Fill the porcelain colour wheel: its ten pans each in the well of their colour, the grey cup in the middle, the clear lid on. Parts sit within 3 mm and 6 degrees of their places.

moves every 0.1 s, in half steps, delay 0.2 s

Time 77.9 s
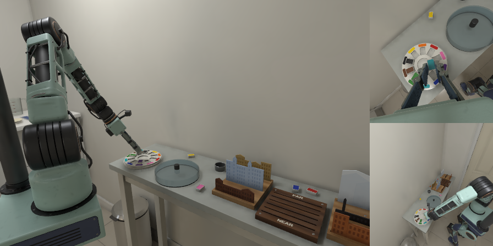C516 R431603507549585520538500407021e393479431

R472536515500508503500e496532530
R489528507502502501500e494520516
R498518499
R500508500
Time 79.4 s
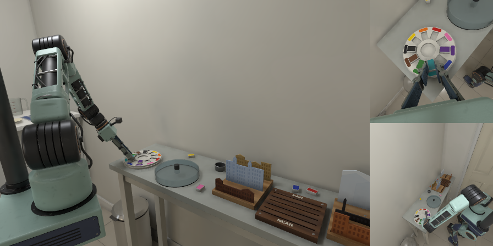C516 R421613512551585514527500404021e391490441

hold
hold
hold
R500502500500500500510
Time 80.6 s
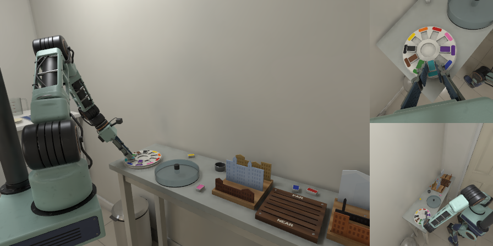C516 R421612512551585515527500404027e392490441

R599494512499504504500e568494512
R602502509499504504500e570500516
R602504512499504504500
R600504510500504503500
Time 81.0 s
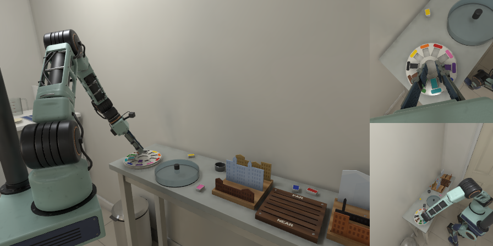C516 R438607514549586512524500403027e403486442

R600504510500504503500
R598504511500504503500
R600504510500504503500e576518508
R600504510499504504500
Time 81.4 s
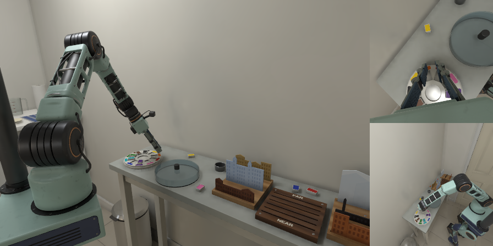C516 R461608517547588510521500402027e417488445

R600504510
R598504511500502503500e574526502
R590504510500504503500e572528500
R579502508500504503500
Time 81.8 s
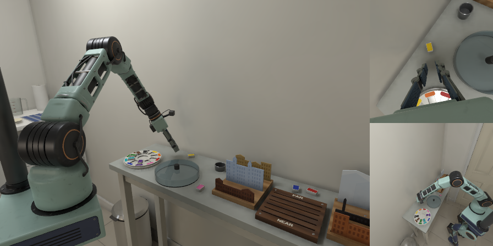C516 R483609519545589508518500402027e433493447

R552502506
R532500503
R514500501
hold
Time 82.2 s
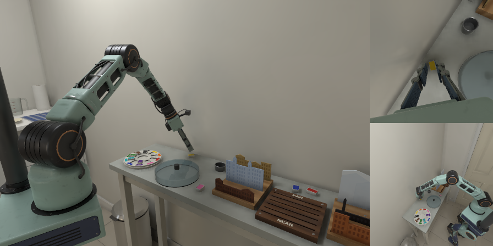C516 R499610521543590507516500401027e446498447

hold
hold
hold
hold
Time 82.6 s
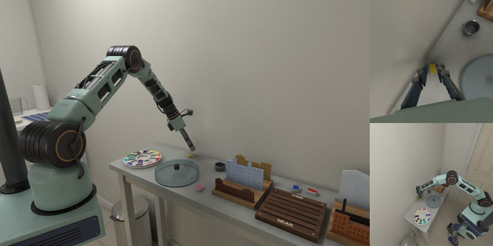C516 R501610522543590507516500401027e447499447

hold
R501512498500502500508
R503524500
R502530501
R500530500
R500526500
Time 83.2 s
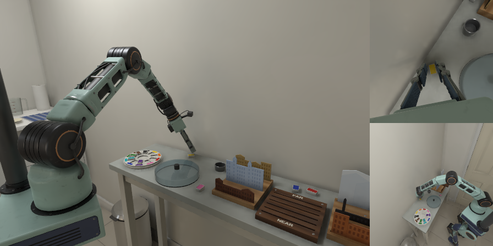C516 R501612521543590506515500401033e447500448

R500518500
hold
hold
R500500500
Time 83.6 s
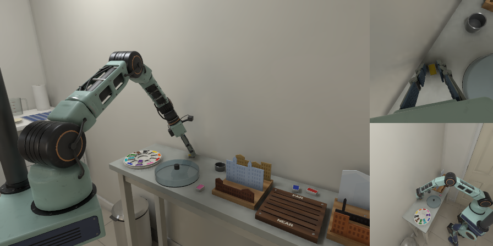C516 R501618522543590506515500401035e447504450

hold
R500500500500500500482
hold
hold
hold
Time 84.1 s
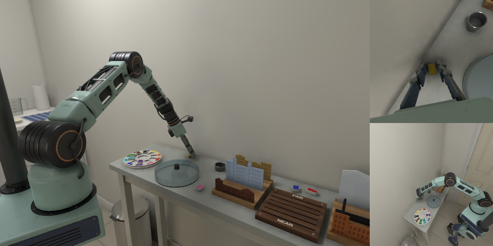C516 R501618522543590507515500401032e447504450

hold
hold
R500496500500498500493
R497478500500496500504
R489458501500494500500
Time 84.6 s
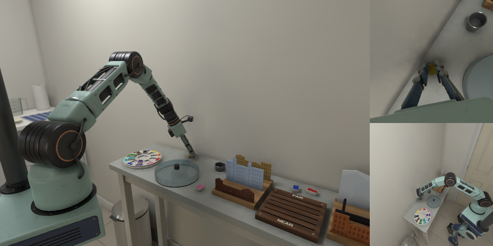C516 R501618522543590507515500401021e447504450

R464450506500484500500
R435456509499472502500
R416472514500466500500
R410492514500466500500
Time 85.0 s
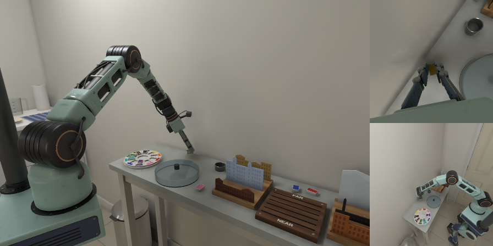C516 R498611522543590510522500402021e446497446

R408500514499464502500
R405500515499464502500e465478492
R406500516500464500500
R408502514500464500500
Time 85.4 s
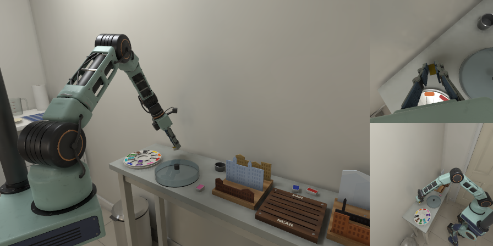C516 R478607525539590521547500412021e440489443

R412502513499466502500
R420502512499470502500
R434506510500476500500
R452510507500482500500
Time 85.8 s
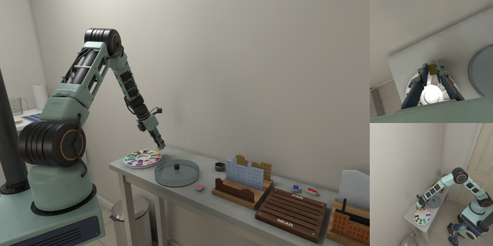C516 R458607528532590530569500428021e433486441

R476516504500490503500
R493518502
R500514500
R501506498501500498500
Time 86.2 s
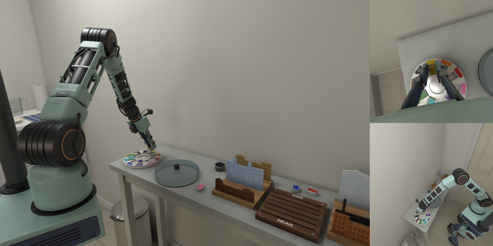C516 R447609529527590534578500438021e430486442

hold
hold
hold
hold
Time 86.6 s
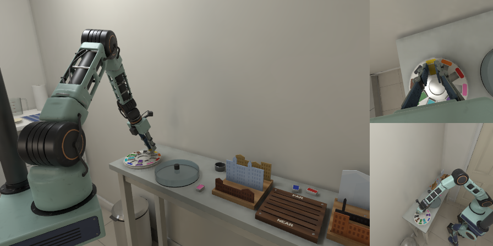C516 R447611529527590535579500438021e430486443

hold
R500504503
R500510503
R500514500
R500512500
R500512500
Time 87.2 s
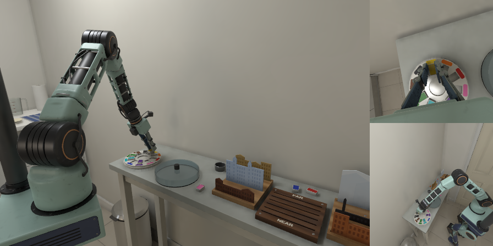C516 R447612529527590534579500438021e430487443

R500512500
hold
hold
R500504500500500500510
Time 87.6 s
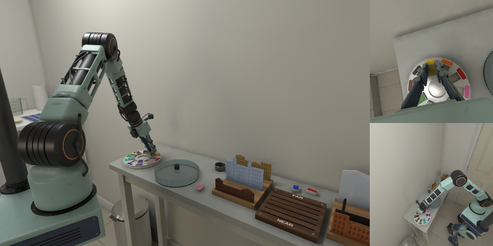C516 R447615529527590535579500438021e429488444

R500502500500500500505
hold
hold
R500496500
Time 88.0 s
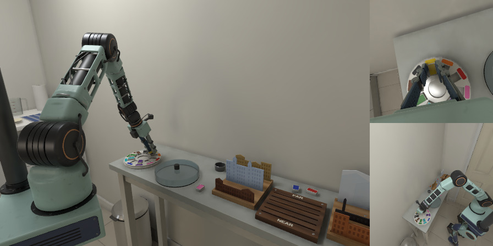C516 R447615529527590534579500438029e429489445

R501476498
R506454489
R522440467499500502500
R538444441
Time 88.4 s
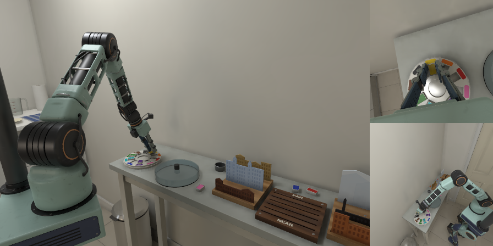C516 R448613529527590535579500438027e429487444

R551464423
R555484415497500500500
R560496409
R560498409
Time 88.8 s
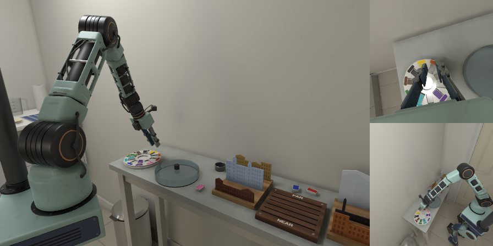C516 R455602518527590535579501438027e434477432

R557500409497500503500
R558500408
R560500409
R560500409497500500500
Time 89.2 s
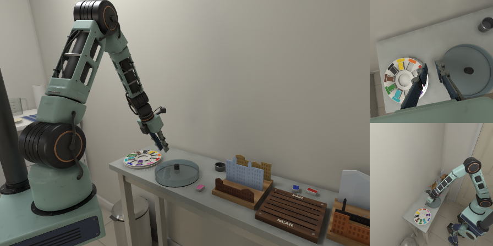C516 R468601498526591533579500438027e439470420

R558500411
R558502408
R558502408499502502500
R558500411
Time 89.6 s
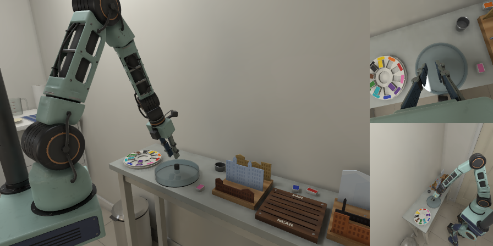C516 R481601478525591533579500438027e444466409

R560500409496500502500
R558504411
R555518415
R548532426
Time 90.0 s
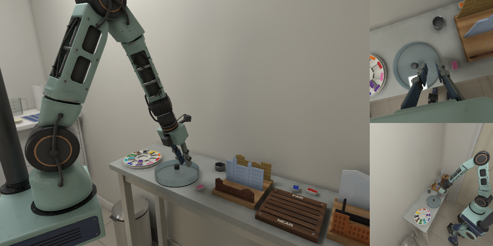C516 R494601458525592532579500438027e452464394

R532536452
R515536476
R505522494497502500500
hold
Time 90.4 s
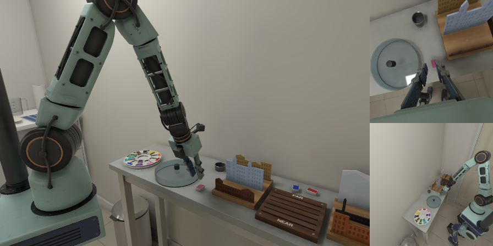C516 R504607443524592531579501438027e460466387

R501500498
hold
hold
hold
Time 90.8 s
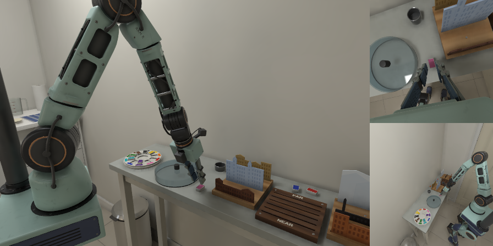C516 R505610442524592530578500438027e460468391

hold
R502510501500498500507
R502522501500496500500
R503530500
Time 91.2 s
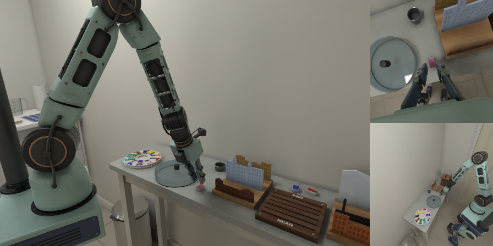C516 R505610442524592530578500438027e460467392

R500530500e508516538
R500524500
R501516498
R500508500
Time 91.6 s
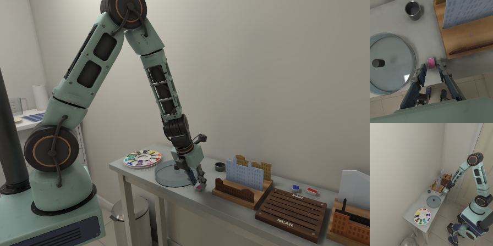C516 R505616443523592531579500439034e462470398

hold
R500500500
hold
R500500500500498500483
